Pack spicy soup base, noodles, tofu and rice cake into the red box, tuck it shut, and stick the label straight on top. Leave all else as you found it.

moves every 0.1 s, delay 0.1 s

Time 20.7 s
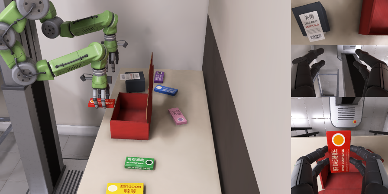C531 R450697564500600500508500600050t518466646i518533646m482533646r482467646e378643539 L455684635500600500487500401080t518548646i518452647m482452647r482548647e380636646

R551502495e517498508 L543513509500520500500e542519491
R559502494e555505517 L553515510500523500500e527510495
R559502493499501502500 L558517510500525500500
R546501494 L560517510500526500500
R527501496 L559516510500527499500
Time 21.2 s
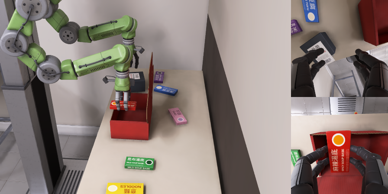C531 R477698561499600500508500600050t518466646i518533646m482533646r482467646e402645546 L482692640499600500448499415080t518548646i518452647m482452647r482548647e407641643

R511499498 L556517511500527499500
L553516513500526498500
L546516521500526498500
L538516530500527498500
L528517542500527498500
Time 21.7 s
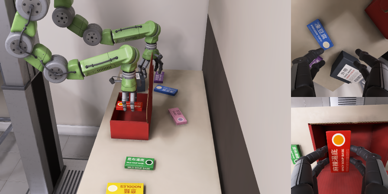C531 R480698560500600500508500600050t518466646i518533646m482533646r482467646e405645547 L509701650499600500414499449080t518548646i518452647m482452647r482548647e433643645

L519518551501527499500
L513518557501526499500
L511517558500526499500
L510516555500525499500
L509514549501523499500
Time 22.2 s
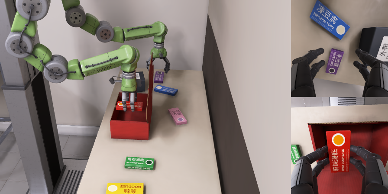C531 R480698561500600500508500600050t518466646i518533646m482533646r482467646e404645546 L517711679499600499400499495080t518548646i518452647m482452647r482548647e445641656

L506510536501517498500
L503506523501510499500
L500503510501505499500
hold
hold
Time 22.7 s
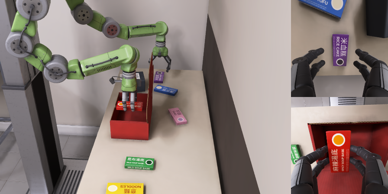C531 R480698561500600500508500600050t518466646i518533646m482533646r482467646e404645547 L520714690500600500401500513080t518548646i518452647m482452647r482548647e448639662

hold
L499499500
hold
hold
hold
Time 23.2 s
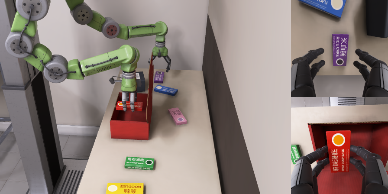C531 R480698561500600500508500600050t518466646i518533646m482533646r482467646e404645547 L520714690500600500401500513080t518548646i518452647m482452647r482548647e448639662

hold
R501505500 L498505502
R502512500501500500500 L498512504
R503521501 L498523504
R503530501 L500529504
R502536500 L499527502
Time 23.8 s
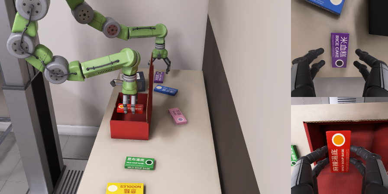C531 R481705561500600500508500600050t518466646i518533646m482533646r482467646e406647547 L519721692500600500401500513080t518548646i518452647m482452647r482548647e451639663

R500538500 L499518501
R499537499 L498509499
R498534499
R498526499
R498516499
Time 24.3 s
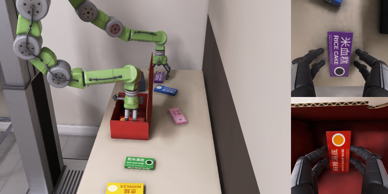C531 R482725561499600500508500600050t518466646i518533646m482533646r482467646e407652547 L519729692500600500401500513080t518548646i518452647m482452647r482548647e452639664

R499507500
hold
hold
R499499499
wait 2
R499499499
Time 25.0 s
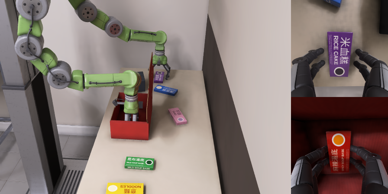C531 R482728561500600500508500600050t518466646i518533646m482533646r482467646e407652547 L519728692500600500401500513080t518548646i518452647m482452647r482548647e452639664

hold
R499499499 L499498499
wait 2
R499499499
Rt500504499i500494499m500494499r500507499 Lt500495500i500506500m500506500r500494500
Rt500499500i500499500m500499500r500501500 Lt500489500i500511500m500511500r500489500
Ri500501500m500501500r500499500 Lt500489500i500512500m500512500r500488500
Rt500499500i500502500m500502500r500498500 Lt500489500i500512500m500512500r500488500
Rt500498500i500502500m500502500r500498500 Lt500499500i500502500m500502500r500498500
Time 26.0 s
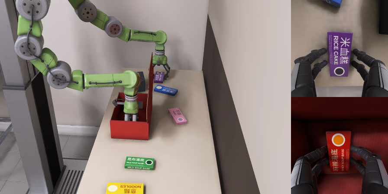C531 R482728561500600500508500600054t518465646i518534646m482534647r482465647e407652547 L519728692500600500401500513060t518538647i518462647m482462647r482538647e452639664

Rt500497500i500502500m500503500r500498500 Lt500495499i500507499m500507499r500493499
Rt500494500i500506500m500506500r500495500 L498499499t500493499i500512498m500512498r500488498
Rt500496500m500505500 Lt500490498i500514497m500514497r500486497
hold
hold
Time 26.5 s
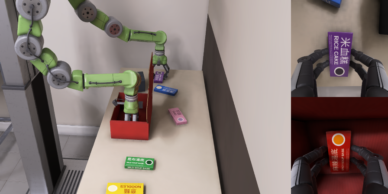C531 R482728561500600500508500600064t518459646i518540646m482540647r482460647e407652547 L519728692500600500401500513051t518534646i518467646m482467646r482533646e452639664

R499496499 L499494499t500493499
R499489499 L499487498
R499476499 L497478494500502500500
R498463499 L492468487500506500500
R498453495 L486462476500511500500
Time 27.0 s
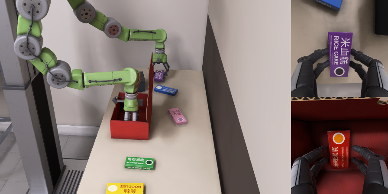C531 R482721561500600500508500600065t518459646i518541646m482540647r482459647e405650547 L518722690500600500401500515050t518533646i518467646m482467646r482533646e447641661

R498450489 L480462465500515500500
R498456477 L475465457500519501500
R498467464500499501500 L474467454500521501500
R498480452 L474471452500522501500
R499490444499498500500 L473476451499522501500
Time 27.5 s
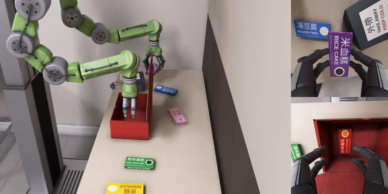C531 R481699549500600501508499600065t518459646i518541646m482540647r482459647e405645545 L507704671501600501411500545050t518533646i518467646m482467646r482533646e431645650

R498497440 L471483449499522501500
R498499439499499500500e507493491 L470491447499522501500e471506486
R497500439500499500500 L470497446499522501500
R498500439499498500500 L471499446500522501500
R498500440 L474500444500522501500
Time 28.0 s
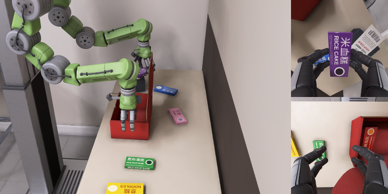C531 R481698518500600502505498600065t518459646i518541646m482540646r482459647e408643540 L493697643501600501435500576050t518533646i518467646m482467646r482533646e415647643

R498501440499498500500 L479500442499522501500
R498504440 L484501441499522501500
R498508441499499500500 L489501439499522501500
R498515443499499500500 L493500438499522501500
R498522446499498500500 L494500437499522501500
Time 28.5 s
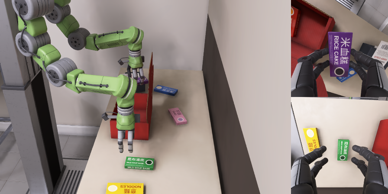C531 R480700486500600502502498600066t518459646i518541646m482540647r482459647e417641528 L484698612500600501470499595050t518533646i518467646m482467646r482533646e414647638

R498526450 L494500440499522500500
R498526454e509499485 L494500444498520500500e516501480
R498521463498499499500e512495476 L495499455498516500500
R498514475e510495482 L496499470499511500500e507499491
R499506486 L498499484499506500500
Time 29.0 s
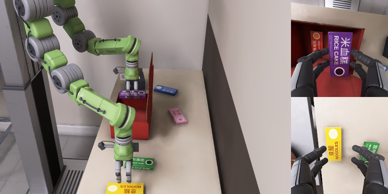C531 R479713463500600501500499600066t518459646i518541646m482540647r482459647e425639515 L482698584500600501504499600050t518533646i518467646m482467646r482533646e421646629

R499503497 L498499494499503501500
hold
hold
R499499501500500500500
hold
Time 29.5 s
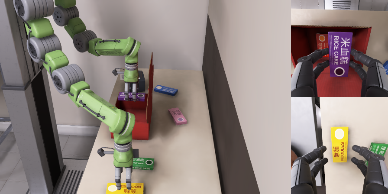C531 R479714461500600500500500600066t518459646i518541646m482540646r482459647e425639514 L482698581499600500508500600050t518533646i518467646m482467646r482533646e421646628

L500500501
L500500502
hold
hold
hold
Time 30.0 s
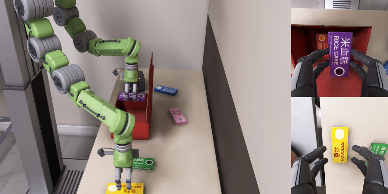C531 R479715460500600501500499600066t518459646i518541646m482540646r482459647e425639514 L482698581499600500508500600050t518533646i518467646m482467646r482533646e421646628

hold
R499505501t500497500i500503500m500503500r500497500e503493498 L501505501e501495500
R500513502t500493500i500507500m500508500r500493500e502492498 L503511501e501498500
R500523502499501500500m500507500r500493500e504502497 L504521501500499499500e502499499
R499530503 L503531502
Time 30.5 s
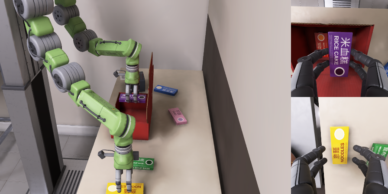C531 R479720461500600500501500600076t518454646i518546646m482546647r482454647e426638513 L483703581499600500508500600050t518533646i518467646m482467646r482533646e422645628

R500524502 L502536502
R500516501 L500538501
R499508501 L499538501
L499534501
L498525501
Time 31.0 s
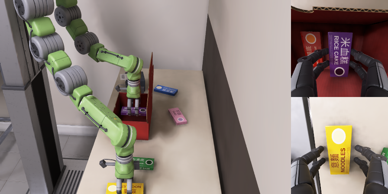C531 R480729461500600500501500600079t518453646i518547646m482547647r482452647e427640512 L484723582500600501508499600050t518533646i518467646m482467646r482533646e423649627

L498516501
L499507501
hold
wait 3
R499498502
R499498503
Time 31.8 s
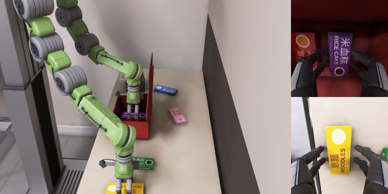C531 R480728461500600500501500600079t518453646i518547646m482548647r482452647e427640512 L484728582500600500508500600050t518533646i518467646m482467646r482533646e423650627

hold
hold
hold
Rt500506500i500495500m500495500r500505500 Lt500496499i500506499m500506499r500493499
Rt500512500i500489500m500489500r500511500 Lt500499500i500501500m500501500r500499500
Rt500512500i500488500m500488500r500512500 Lt500501500i500499500m500499500r500501500
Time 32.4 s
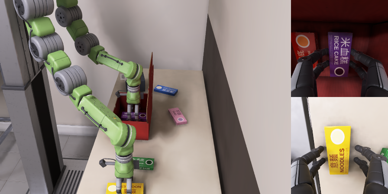C531 R480728461500600500501500600074t518455646i518546646m482546647r482454647e427640512 L484728582500600500508500600051t518534646i518467646m482467646r482533646e423650627

Rt500512500i500488500m500488500r500512500 Lt500502500i500499500m500499500r500502500
Rt500501500i500497500m500497500r500503500 Lt500502500i500498500m500498500r500502500
Rt500505499i500493499m500493499r500507499 Lt500503500i500498500m500498500r500502500
Rt500508498i500487498m500488498r500512498 Lt500505500i500494500m500494500r500505500
Rt500510498i500486497m500487497r500513497
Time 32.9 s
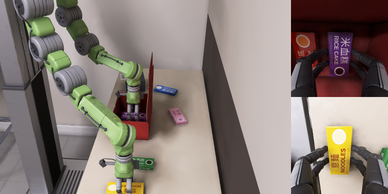C531 R479728461500600500501500600054t518466646i518535646m482535646r482465647e427640513 L484728582500600500508500600059t518538646i518463646m482463646r482537646e423650627

Ri500487498m500488498
Rr500512498
R500495501 L499496501
R499487502 L499489501
R499477507 L499476501
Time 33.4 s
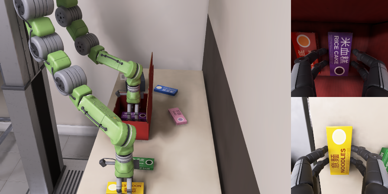C531 R480726461500600500501500600053t518466646i518535646m482534646r482465646e427640513 L484726582500600500508500600065t518541646i518459646m482459646r482540646e423649628

R498467518500501500500 L499460501e498496502
R497461530 L499450506500501500500e498497503
R496461543e481504529 L500448514500503500500e497494505
R495464553501501500500 L500456527500506500500
R495467557 L501469542500508501500
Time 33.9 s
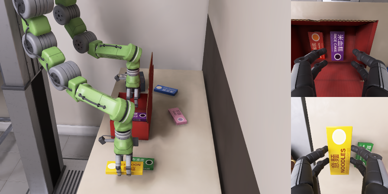C531 R478706481501600499503501600053t518466646i518535646m482534646r482465646e417641527 L484701589501600499514500599066t518541646i518459646m482459646r482540646e420647631

R495471559501501501500 L502482554500510501500
R496478561501501501500 L502492560501511501500
R496486563501501501500 L503497563501512500500
R497493564501501500500e480499520 L504499564501512500500e492503508
R499498565501502500500 L509500561501511500500e497505509
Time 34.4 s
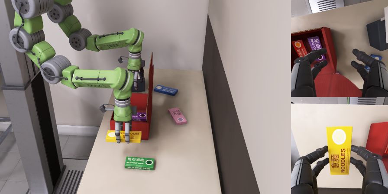C531 R476697510500600499504501600053t518466646i518535646m482534646r482465646e405641540 L486697618500600499532501595066t518541646i518459646m482459646r482541646e413648640

R502500566 L518501554501510500500
R504501566 L530502547501508500500
R505500566501501500500 L542505539
R505501565 L549512532501502499500
R504501561501501500500e506498506 L552520526
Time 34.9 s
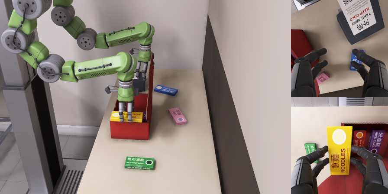C531 R479697545500600499506501600053t518466646i518535646m482534646r482465646e402643545 L503700641499600499542501591066t518541646i518459646m482459646r482541646e427648643

R503500551 L550525520
R501500537502501500500 L547526513
R500500522 L540523508
R499500509 L529517505
L517509502
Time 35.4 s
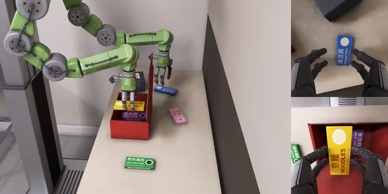C531 R480698562500600500508500600053t518466646i518535646m482534646r482465646e404643547 L525713648499600500543501590066t518541646i518459646m482459646r482541646e449642645

L506503500
hold
L499499500
R499500500
R501503500 L500503501t500505500i500495500m500495500r500505500
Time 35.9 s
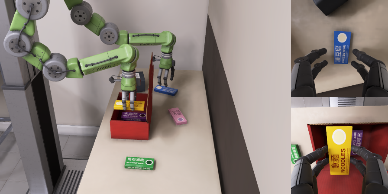C531 R480698562500600500508500600053t518466646i518535646m482534646r482465646e404643547 L527714649500600500543500590066t518541646i518459646m482459646r482541646e450642645

R504509499 L500509502t500507500i500493500m500493500r500507500
R505518498500501500500 L501517504
R505531498 L501527504500501500500r500504500
R504539498 L500530503
R502543499 L500524502
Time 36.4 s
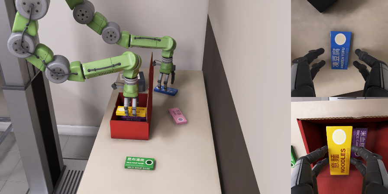C531 R483710561499600500509500600053t518466646i518535646m482534646r482465646e407646547 L528725650500600500543500590079t518547646i518453646m482453646r482547646e454641646

R499539499 L499514501
R498528500 L498505500
R498516500
L498499499
R499501500
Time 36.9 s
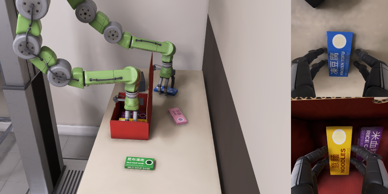C531 R482723561500600500508500600053t518466646i518535646m482534646r482465646e407650547 L528728651500600500543500590079t518548646i518453646m482453646r482548646e455640646

hold
hold
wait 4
Rt500504499i500493499m500494499r500506499 L499499499t500494500i500506500m500506500r500494500
Rt500501500i500499500m500499500r500501500 Lt500488500i500511500m500512500r500489500
Rt500499500i500501500m500501500r500499500 Lt500487500i500513500m500513500r500488500
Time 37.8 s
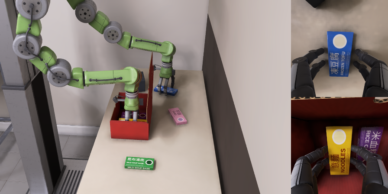C531 R483724561500600500509500600054t518465646i518535646m482535646r482465646e407650547 L528729650500600500543500590069t518542646i518457646m482457646r482543646e455640646

Rt500499500i500502500m500502500r500499500 Lt500488500i500512500m500512500r500488500
Rt500498500i500502500m500502500r500498500 Lt500498500i500504500m500504500r500496500
Rt500497500i500502500m500502500r500497500 Lt500496499i500507499m500507499r500493499
Rt500495500i500504500m500504500r500495500 Lt500493498i500512498m500513498r500489498
Rm500504500r500496500 Lt500492499i500512498r500488498
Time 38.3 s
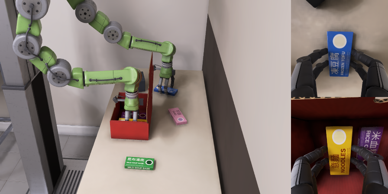C531 R483724561500600500509500600061t518462646i518538646m482538646r482461646e407650547 L528729650500600500543500590054t518535646i518465646m482465646r482535646e455640646

Rr500498500 Lt500492499
Lm500511498
R499496499 L499495500
R499490499 L499488499
R499479500 L500480494
R499465500 L503471485
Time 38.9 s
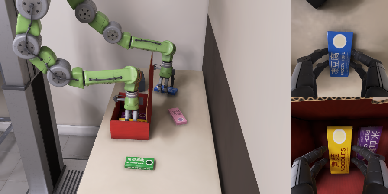C531 R483721561500600500509500600065t518459646i518541646m482541646r482459646e407649547 L528726650500600500543500590052t518534646i518466646m482466646r482534646e453641646

R499456500 L505469475
R499453499 L505472468
R499459499 L497476471
R499470500 L483478486
R499482500499500501500 L468481503
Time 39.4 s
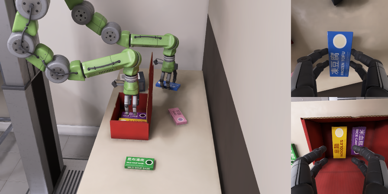C531 R483699561501600500509500600066t518459646i518541646m482541646r482459646e406644547 L529712637501600500543500590052t518534646i518466646m482466646r482534646e450641641

L457481515
L450480514
L449481502
L452482488
L456483477
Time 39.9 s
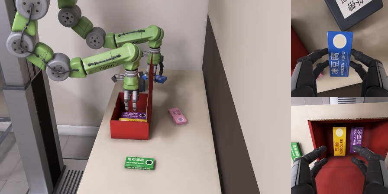C531 R482696561500600499509501600066t518459646i518541646m482541646r482459646e407643547 L506702640501600500543499590052t518534646i518466646m482466646r482534646e426648642

L463486475
L474490481
L485494489
L493498496
hold
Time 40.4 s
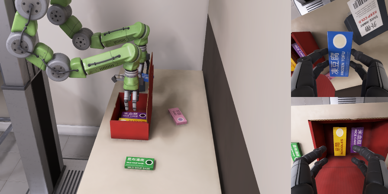C531 R482696561500600500509501600066t518459646i518541646m482541646r482459646e407643547 L492696630501600500543499590052t518534646i518466646m482466646r482534646e416648641

hold
R499499500
hold
hold
R498500499
hold
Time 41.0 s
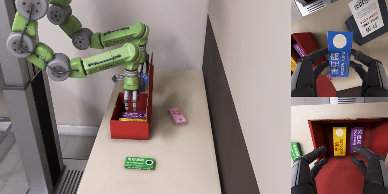C531 R483696561500600499509501600066t518459646i518541646m482541646r482459646e407643547 L491696631500600500543500590052t518534646i518466646m482466646r482534646e416648641

hold
hold
B497498500
B488491500
B476481500
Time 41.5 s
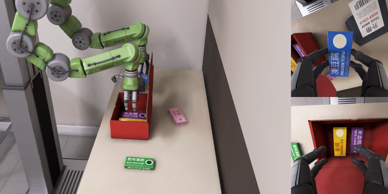C531 R480697559499600499509501600066t518459646i518541646m482541646r482459646e405643546 L489697629500600500543501590052t518534646i518466646m482466646r482534646e414648640

B465473501
B461471501
B464473500
B474480500
B488490500
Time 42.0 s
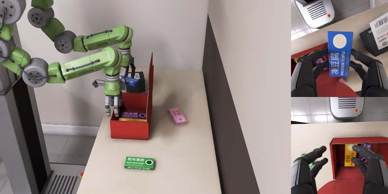C531 R459696546501600500508500600066t518459646i518541646m482541646r482459646e386643534 L468695616501600501543499590052t518534646i518466646m482466646r482534646e395648628

hold
hold
R505501503
hold
hold
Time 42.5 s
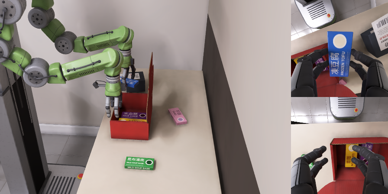C531 R463697548499600499508501600066t518459646i518541646m482541646r482459646e387643534 L472697618499600500543501590052t518534646i518466646m482466646r482534646e395648628

hold
hold
hold
hold
hold
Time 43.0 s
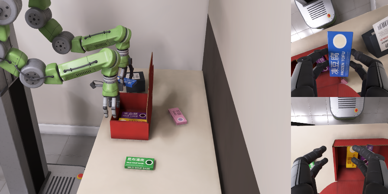C531 R461697547500600500508500600066t518459646i518541646m482541646r482459646e386643533 L470696617500600500543500590052t518534646i518466646m482466646r482534646e395648627

R502494497500496500500 L501500494500498500500
R504486492500490500500 L502499486500496500500
R510475485500482500500 L507499474500493500500
R518466479500476500500 L512501463500489500500
R523460475500471500500 L516502454500486500500
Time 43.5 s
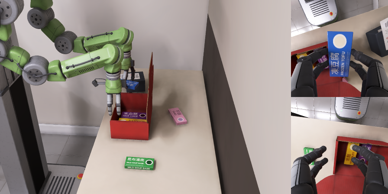C531 R466687542500600500484500599066t518459646i518541646m482541646r482459646e391638533 L474697607500600500534500594052t518534646i518466646m482466646r482534646e400646625

R525457473500467500500 L518502451500486500500
R525455473500466500500 L517502452499486500500
R525454473500466500500 L514501458499488499500
R524453473500465500500 L509500470499491499500
R523453473500465500500 L505500482499494499500
